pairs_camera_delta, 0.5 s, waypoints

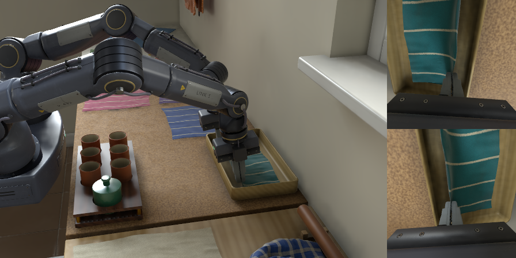R 123 127 1170, 16 87 48, 97 -23 9, 2. L 89 47 1328, 16 87 47, -97 23 -10, 2. Base. Camera 676, -1 -89 -45

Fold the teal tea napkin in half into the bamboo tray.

R: position x=-1 y=+2 z=+1 rotation rx=-0.1 ry=+0.0 rz=+0.0 grip=+18 | L: position x=+0 y=+1 z=+1 rotation rx=-0.1 ry=-0.2 rz=+0.4 grip=+18 | base forward=+0 left=+0 turn_left=+0.0
